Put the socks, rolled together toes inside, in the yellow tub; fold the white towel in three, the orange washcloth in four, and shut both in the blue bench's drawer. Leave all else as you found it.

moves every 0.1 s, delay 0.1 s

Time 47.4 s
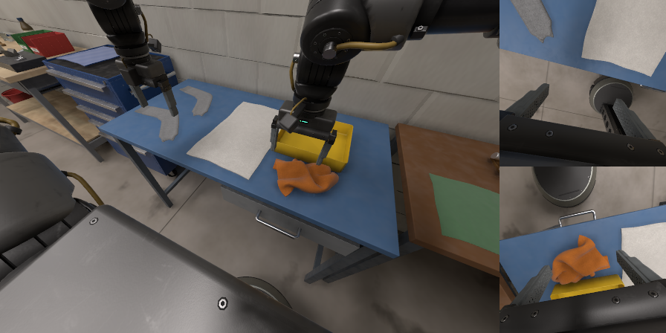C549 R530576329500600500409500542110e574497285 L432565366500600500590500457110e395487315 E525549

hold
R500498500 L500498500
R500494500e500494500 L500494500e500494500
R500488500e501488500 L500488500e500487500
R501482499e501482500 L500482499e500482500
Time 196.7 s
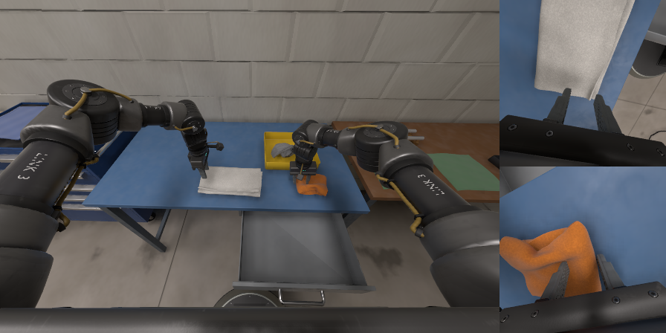C548 R562665374514599498402514513048e580567329 L450644371500600500499500400040e416545329 E500548

R500500500500500500490
R500500500500500500490
R500501500500500500490
R500501500500500500490
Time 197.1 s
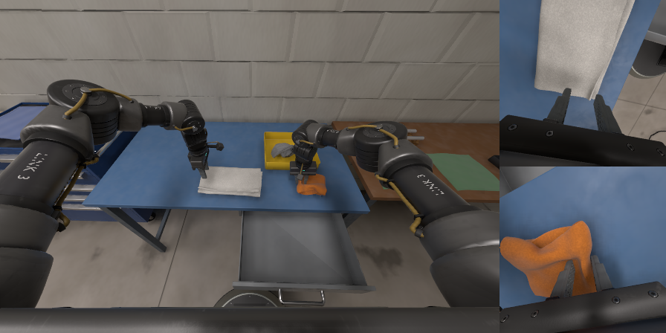C548 R563665374514599498402514513029e580567329 L450644371500600500499500400040e416545329 E500548

R499501499500500501490
R499501500500500501490
R500501500500500500494
R500501500500500500494
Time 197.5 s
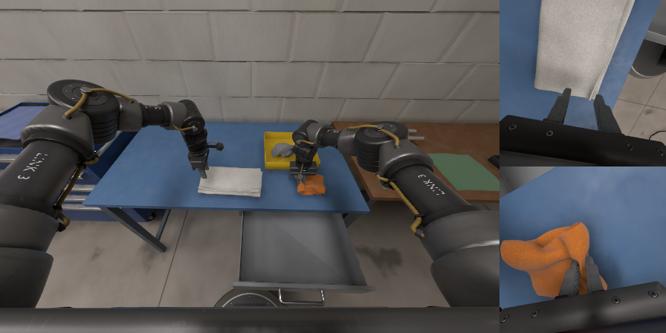C548 R562665374514599498402514513012e580567329 L450644371500600500499500400040e416545329 E500548

R500502500500500500495
R500502500500500500495
R500502500500500500495
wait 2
R503489499
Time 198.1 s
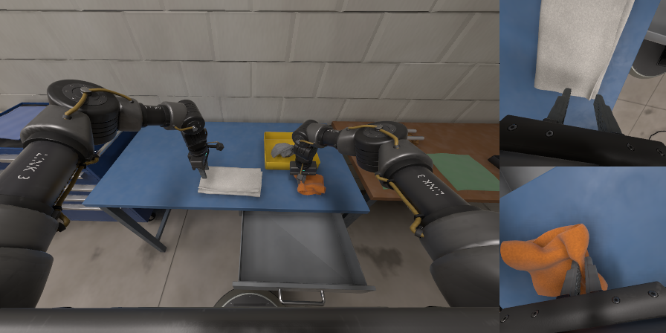C548 R563665374514599498402514513009e580567329 L450644371500600500499500400040e416545329 E500548

R506476499
R508469499
R509468497500499501500e517475500
R511465496500498503500e523468497
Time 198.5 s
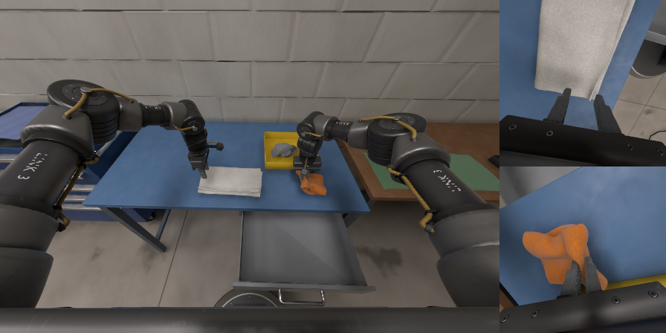C548 R565655373513599499402513513009e585561329 L450644371500600499499499400040e416545329 E500548

R514462495500497505500e530466493
R516461494500496507500e533470489
R517462494500494507500e536475486
R517468490500490506500e535482484
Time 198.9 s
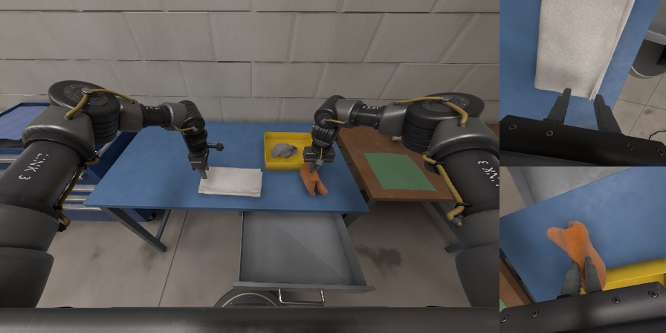C548 R571640371506600500400506508009e598550325 L450645371500600499499500400040e416546329 E500548

R517475483500485504500
R515481477501477502500
R515491471502470500500
R516496468503467499500
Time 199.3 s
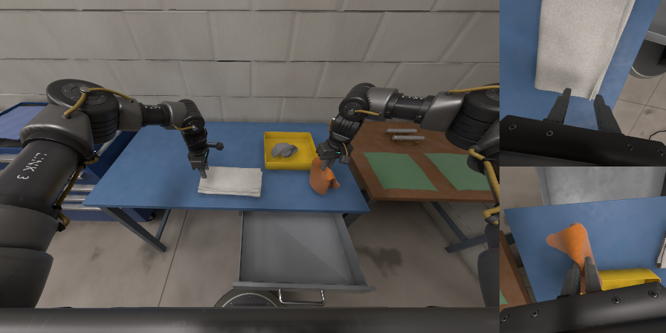C548 R578629363501600503402501481009e612541318 L450643371500600499499499400040e416544329 E500548

R515498467502467499500
R514499467502466498500
R512501468503466498500e523495479
R510503468504466497500
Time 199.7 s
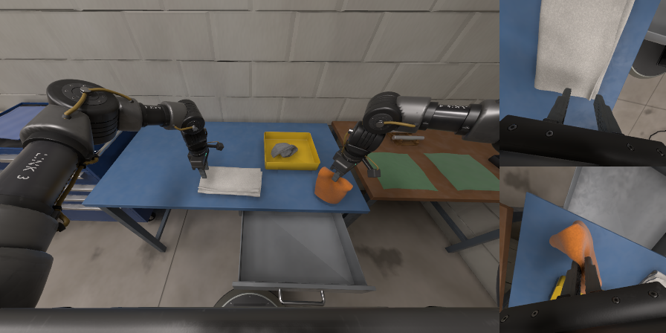C548 R584628349501600507423505436008e625539308 L450643371500600499499499400040e416544329 E500548

R509505469504467496500
R508506471505468495500
R507508471505467495500
R507509471505467495500
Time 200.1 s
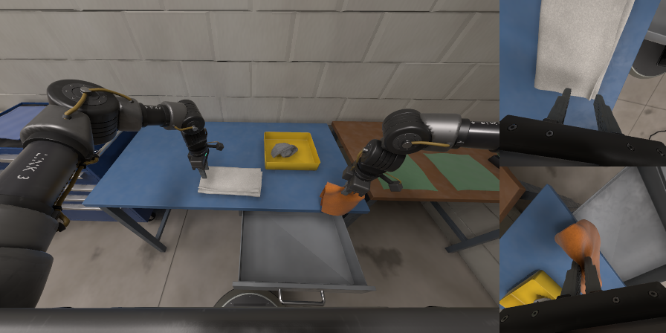C548 R588630336501599515463514408008e635539299 L450643371500600499499499400040e416544329 E500548

R506508473505470495500
R503505483503481497500
R501502493501492499500
hold
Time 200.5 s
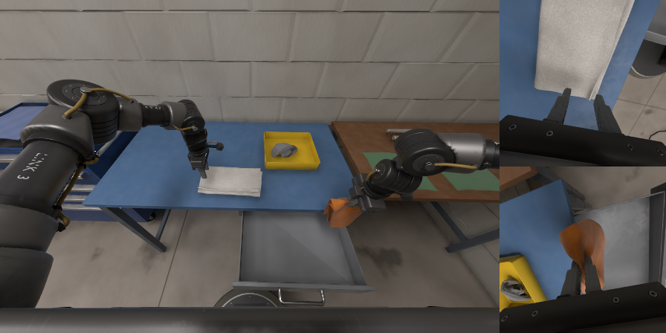C548 R590633327500598521497521402008e641543292 L450643371500600500499500400040e416545329 E500548

hold
hold
hold
hold
